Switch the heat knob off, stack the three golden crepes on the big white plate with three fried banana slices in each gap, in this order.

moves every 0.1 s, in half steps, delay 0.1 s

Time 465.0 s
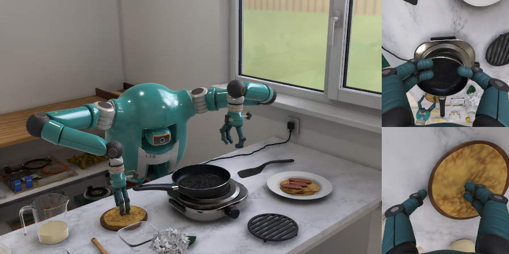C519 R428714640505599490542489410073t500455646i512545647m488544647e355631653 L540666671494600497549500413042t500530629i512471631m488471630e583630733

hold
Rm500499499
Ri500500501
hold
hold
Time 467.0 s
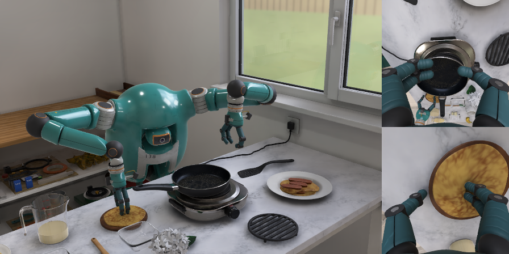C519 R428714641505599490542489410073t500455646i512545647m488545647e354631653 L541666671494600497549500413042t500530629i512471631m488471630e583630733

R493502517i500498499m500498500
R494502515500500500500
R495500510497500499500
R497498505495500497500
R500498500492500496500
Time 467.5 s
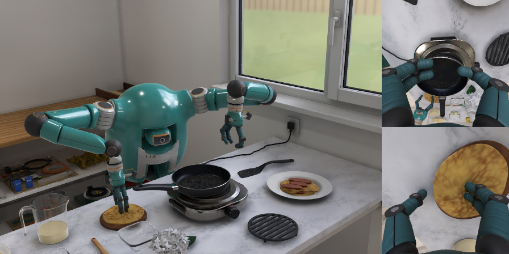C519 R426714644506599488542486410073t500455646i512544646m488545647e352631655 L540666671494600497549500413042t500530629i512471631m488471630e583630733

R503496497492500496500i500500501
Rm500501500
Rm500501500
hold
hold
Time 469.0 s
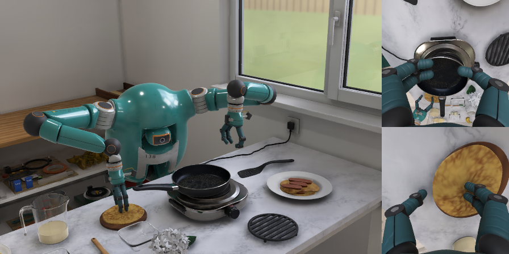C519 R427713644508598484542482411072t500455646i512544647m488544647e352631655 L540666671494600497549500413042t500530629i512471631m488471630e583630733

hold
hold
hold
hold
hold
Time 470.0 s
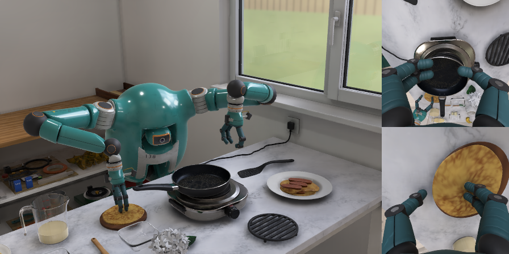C519 R427713644508598484542482411072t500455646i512544647m488544647e352631655 L540666671494600497549500413042t500530629i512471631m488471630e583630733

hold
hold
hold
hold
hold
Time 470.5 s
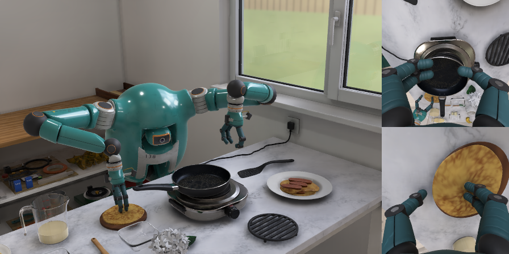C519 R427713644508598484542482411072t500455646i512544647m488544647e352631655 L540666671494600497549500413042t500530629i512471631m488471630e583630733

hold
hold
hold
hold
hold
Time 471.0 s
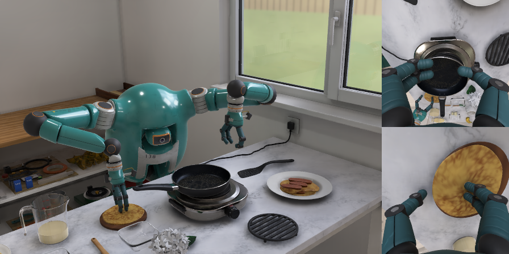C519 R427713644508598484542482411072t500455646i512544647m488544647e352631655 L540666671494600497549500413042t500530629i512471631m488471630e583630733

hold
hold
R501502496497500499500
R503502491495500497500
R505502490
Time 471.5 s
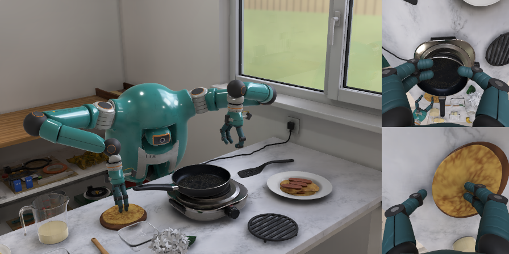C519 R427713643508598483542481411072t500455646i512544647m488544647e352631655 L540666671494600497549500413042t500530629i512471631m488471630e583630733

R503500491497500499500t500502497i500498497m500498497
R503502495497500499500t500503500i500498500m500497500
R501504497497500499500t500507500i500495500m500495500
R500506500497500499500t500509499i500494499m500494499
R500508500t500506499i500496499m500496499
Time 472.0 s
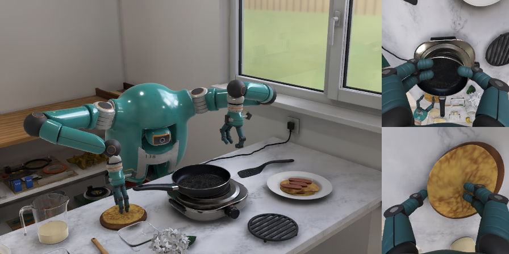C519 R428714642509598481541478412065t500458645i512541646m488541646e352631655 L540665671494600497549500413042t500530629i512471631m488471630e583630733

R499510498497500499500t500506499i500497499m500497499e500498500
R499510498497500499500t500501500i500500499m500500499e504498499
R499510498t500503499i500498499m500498499
R501512497t500503499i500498499m500498499
R501512496500500500500t500503499i500498499m500498499
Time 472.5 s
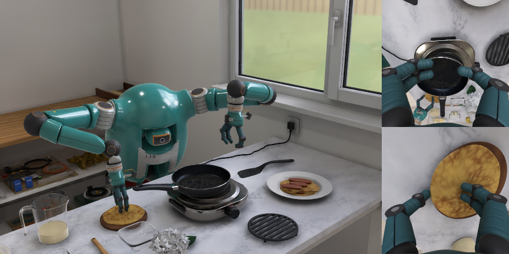C519 R427714642510597480541478412056t500464643i512537644m488536644e352631655 L540665671494600497549500413042t500530629i512471631m488471630e583630733

hold
R501508496503500501500i500499499m500499499
R501508496505500503500t500502499
hold
Ri500499499
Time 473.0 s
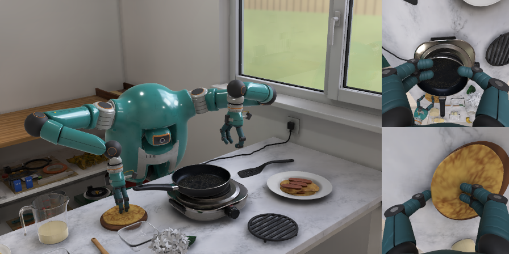C519 R428715642508598483542482411053t500465641i512535643m488535643e353631654 L540666671494600497549500413042t500530629i512471631m488471630e583630733

R498504501m500499499
hold
hold
hold
R499504498
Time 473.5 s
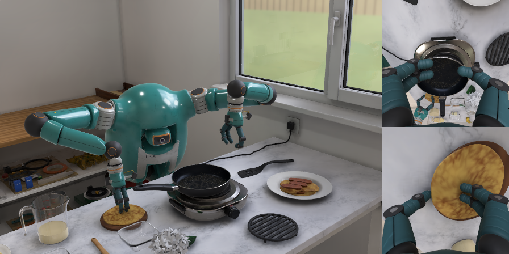C519 R428715642508598483542481411052t500465641i512535642m488535642e353631654 L540666671494600497549500413042t500530629i512471631m488471630e583630733

hold
Rt500502499
hold
hold
hold
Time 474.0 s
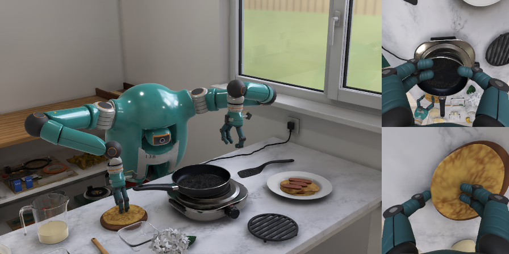C519 R428715642508598483542481411052t500465640i512535642m488535642e353631654 L540665671494600497549500413042t500530629i512471631m488471630e583630733

hold
hold
hold
hold
hold
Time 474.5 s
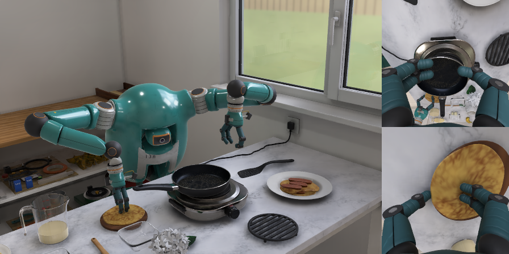C519 R428715642508598483542481411052t500465640i512535642m488535642e353631654 L540665671494600497549500413042t500530629i512471631m488471630e583630733

hold
hold
hold
hold
hold
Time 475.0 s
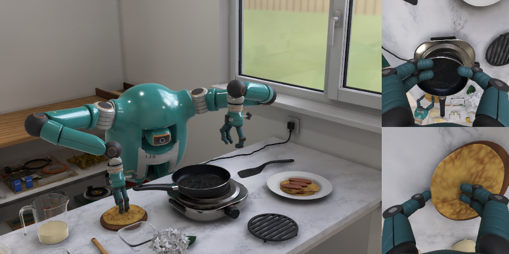C519 R428715642508598483542481411052t500465640i512535642m488535642e353631654 L540665671494600497549500413042t500530629i512471631m488471630e583630733

hold
hold
hold
hold
hold
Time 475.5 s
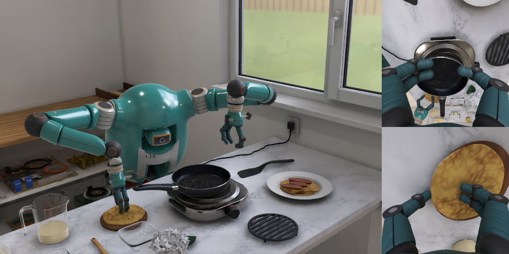C519 R428715642508598483542481411052t500465640i512535642m488535642e353631654 L540665671494600497549500413042t500530629i512471631m488471630e583630733

hold
hold
hold
hold
hold
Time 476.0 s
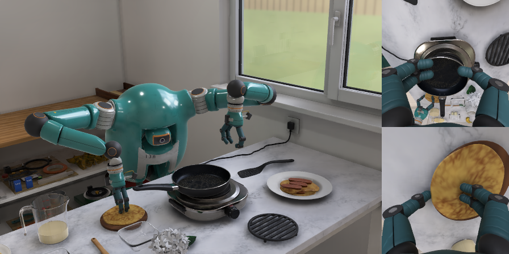C519 R428715642508598483542481411052t500465640i512535642m488535642e353631654 L540665671494600497549500413042t500530629i512471631m488471630e583630733

hold
hold
hold
hold
R498500501498500501500
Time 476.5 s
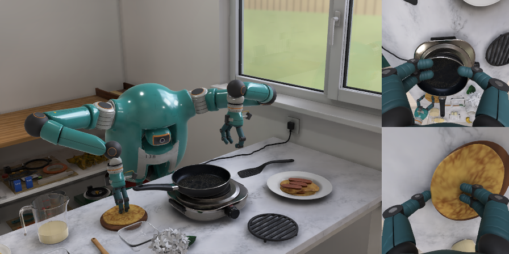C519 R428715642508598483542481411052t500465640i512535642m488535642e353631654 L540665671494600497549500413042t500530629i512471631m488471630e583630733

R497500503497500499500
R497498503i500499499
hold
R500496500
R501496497503500501500m500499499
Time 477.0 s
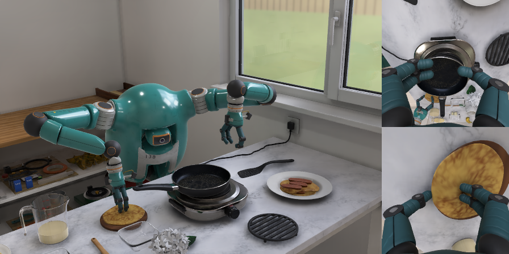C519 R427715642509598482542480411050t500467640i512534641m488535642e352631655 L540665671494600497549500413042t500530629i512471631m488471630e583630733

hold
R502500499
hold
hold
hold
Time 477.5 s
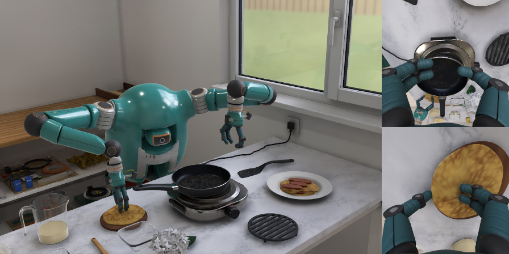C519 R427714642508598483542481411049t500467640i512534641m488534641e353631655 L540665671494600497549500413042t500530629i512471631m488471630e583630733

Rt500497500i500502500m500502500
hold
Rt500498500
Rt500501500i500500499
Rt500496499i500501496m500501496
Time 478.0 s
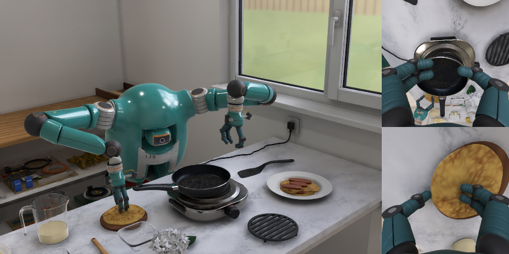C519 R427714642508598483542481411053t500465640i512535641m488535641e353631654 L540666671494600497549500413042t500530629i512471631m488471630e583630733

Rt500499494i500500493m500499493
Ri500499493m500499493
Rt500501495i500497494m500497494
Rt500501497i500497496m500497496
Rt500502497
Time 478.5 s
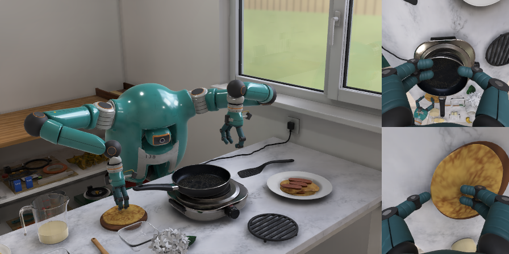C519 R427714642508598483542481411051t500465633i512532632m488532632e353631654 L540666671494600497549500413042t500530629i512471631m488471630e583630733

Rt500502497
Rt500501500i500499499
Rt500502501i500497499m500498499
Rt500500501i500499500m500499500
Rt500501498i500501500m500501500
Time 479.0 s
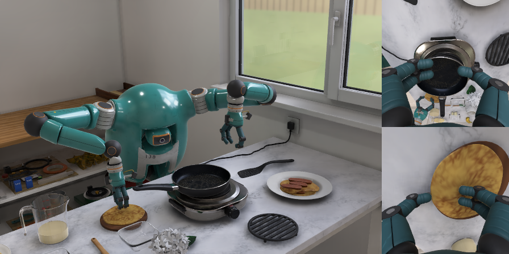C519 R427714642508598483542481411047t500467631i512530630m488530631e353631654 L540666671494600497549500413042t500530629i512471631m488471630e583630733

Rm500501500
Rm500501500
hold
hold
hold
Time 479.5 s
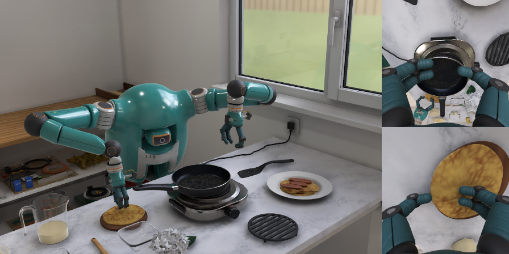C519 R427714642508598483542481411046t500468629i512531630m488531630e353631654 L540666671494600497549500413042t500530629i512471631m488471630e583630733

hold
hold
hold
hold
hold
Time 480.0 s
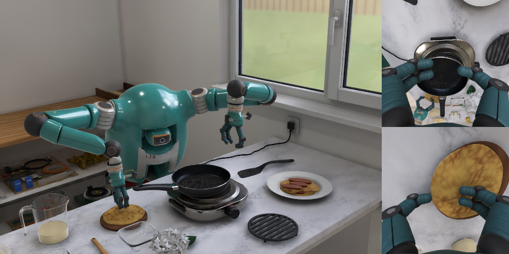C519 R427714642508598483542481411046t500468629i512531630m488531630e353631654 L540666671494600497549500413042t500530629i512471631m488471630e583630733

hold
hold
hold
hold
hold
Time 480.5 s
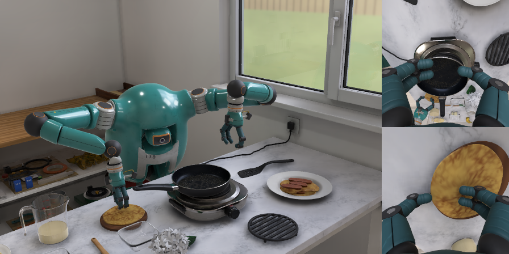C519 R427714642508598483542481411046t500468629i512531630m488531630e353631654 L540666671494600497549500413042t500530629i512471631m488471630e583630733

hold
hold
hold
hold
hold
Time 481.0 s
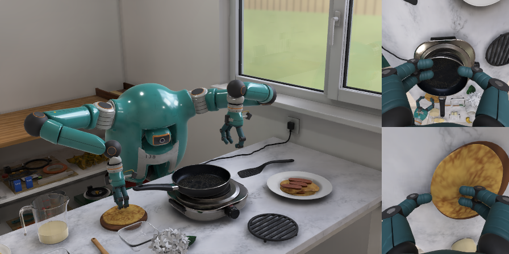C519 R427714642508598483542481411046t500468629i512531630m488531630e353631654 L540666671494600497549500413042t500530629i512471631m488471630e583630733

hold
hold
hold
hold
hold
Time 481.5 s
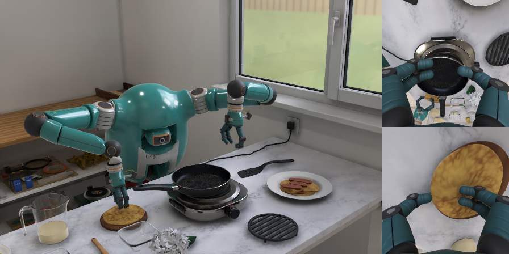C519 R427714642508598483542481411046t500468629i512531630m488531630e353631654 L540666671494600497549500413042t500530629i512471631m488471630e583630733

hold
hold
hold
hold
hold
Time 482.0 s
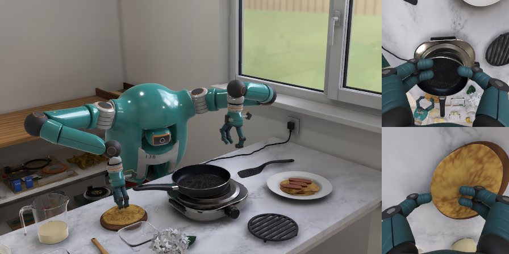C519 R427714642508598483542481411046t500468629i512531630m488531630e353631654 L540666671494600497549500413042t500530629i512471631m488471630e583630733

hold
hold
hold
hold
hold
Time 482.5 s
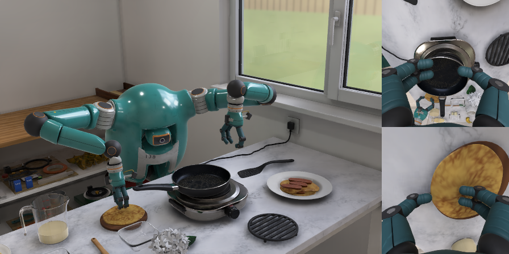C519 R427714642508598483542481411046t500468629i512531630m488531630e353631654 L540666671494600497549500413042t500530629i512471631m488471630e583630733

hold
hold
hold
hold
hold
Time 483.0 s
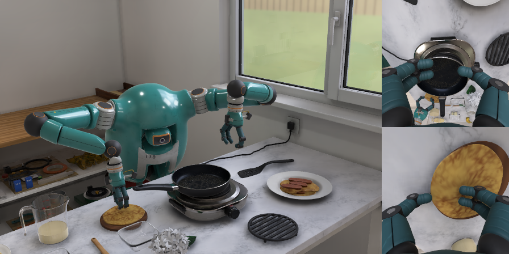C519 R427714642508598483542481411046t500468629i512531630m488531630e353631654 L540666671494600497549500413042t500530629i512471631m488471630e583630733

hold
hold
hold
hold
hold
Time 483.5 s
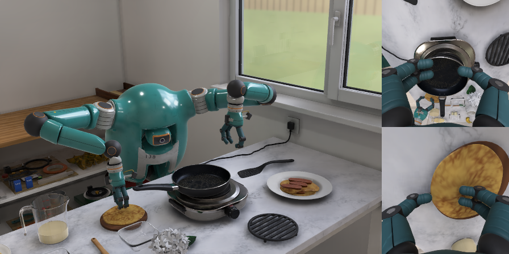C519 R427714642508598483542481411046t500468629i512531630m488531630e353631654 L540666671494600497549500413042t500530629i512471631m488471630e583630733

hold
hold
R499506503510500505500
R499512503520500508500
R499510503520500508500
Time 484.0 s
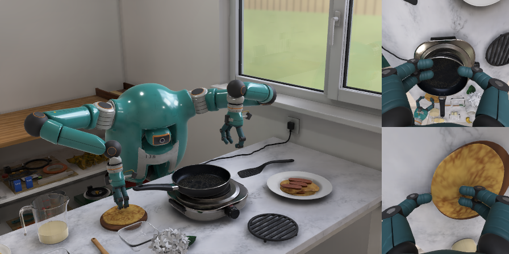C519 R427715642506599487542486410046t500468629i512531630m488531630e354631653 L540665671494600497549500413042t500530629i512471631m488471630e583630733

R499508503515500508500
R497504505
R496502508
R495500510
R495500510
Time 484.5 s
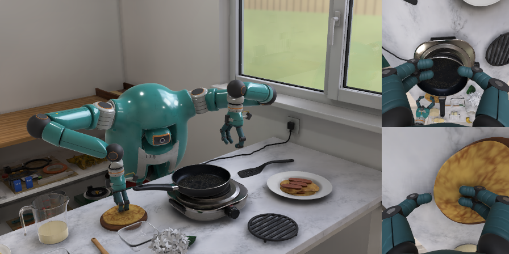C519 R427717643502600496542496410046t500468629i512531630m488531630e356632652 L540666671494600497549500413042t500530629i512471631m488471630e583630733

R496498508495500497500
R499494504488500495500t500498502i500502502m500502502
R501490502482500491500
R500488500480500490500t500497503i500504505m500504505
R500490500482500491500t500498503
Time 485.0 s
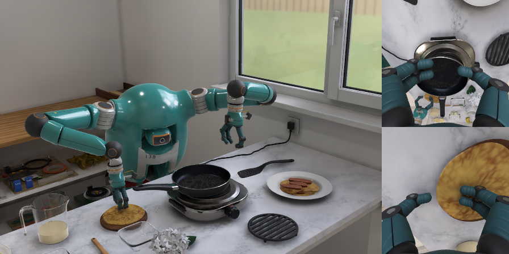C519 R426715645507599486542485410050t500466631i512533632m488533632e352631655 L540666671494600497549500413042t500530629i512471631m488471630e583630733

R500494500485500494500t500498503i500503504m500503504
R500498500490500495500t500497504i500503504m500503504
R500498500494500496500t500498503i500502503
hold
hold
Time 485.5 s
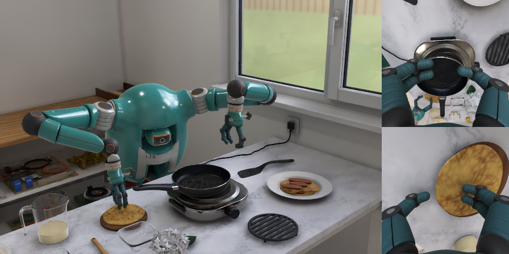C519 R426714645512596476541474413059t500462637i512538638m488538639e350631657 L540666671494600497549500413042t500530629i512471631m488471630e583630733

Rt500499501
hold
hold
hold
hold
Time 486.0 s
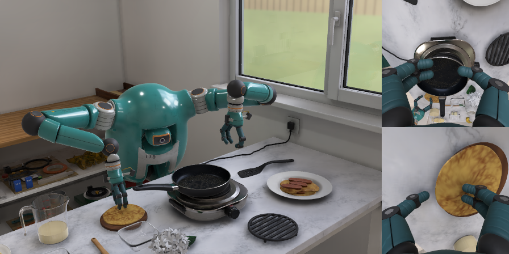C519 R426714645512596476541474413060t500461638i512538639m488538639e350631657 L540666671494600497549500413042t500530629i512471631m488471630e583630733

hold
hold
hold
hold
hold
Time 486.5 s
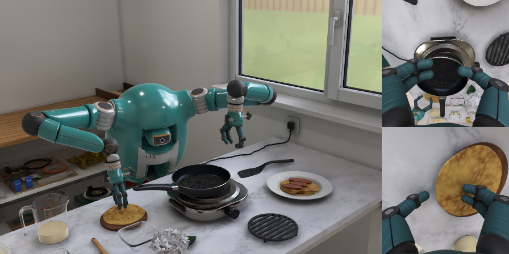C519 R426714645512596476541474413060t500461638i512538639m488538639e350631657 L540666671494600497549500413042t500530629i512471631m488471630e583630733

hold
hold
hold
hold
hold
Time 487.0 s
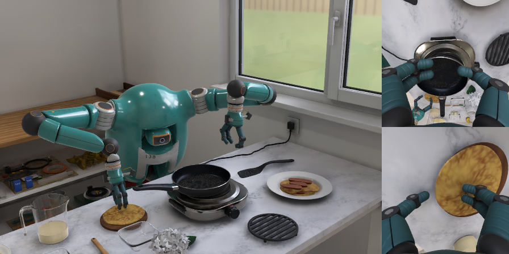C519 R426714645512596476541474413060t500461638i512538639m488538639e350631657 L540666671494600497549500413042t500530629i512471631m488471630e583630733

hold
hold
hold
hold
hold
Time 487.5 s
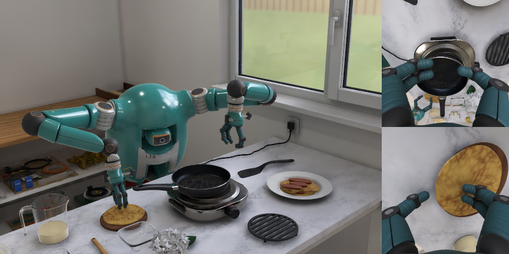C519 R426714645512596476541474413060t500461638i512538639m488538639e350631657 L540666671494600497549500413042t500530629i512471631m488471630e583630733

hold
hold
hold
hold
hold
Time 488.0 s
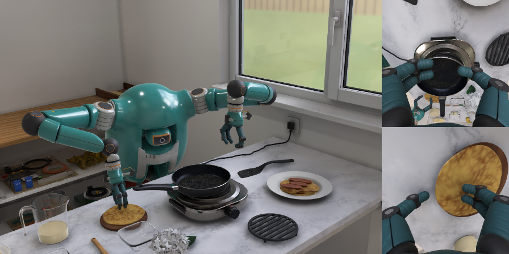C519 R426714645512596476541474413060t500461638i512538639m488538639e350631657 L540666671494600497549500413042t500530629i512471631m488471630e583630733

hold
hold
hold
hold
hold
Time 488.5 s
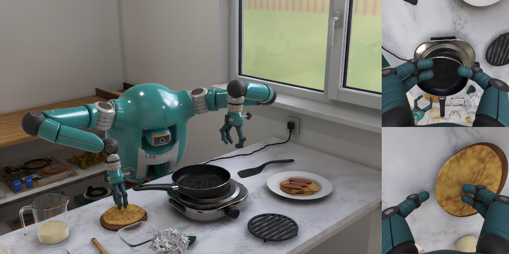C519 R426714645512596476541474413060t500461638i512538639m488538639e350631657 L540666671494600497549500413042t500530629i512471631m488471630e583630733

hold
hold
hold
hold
hold
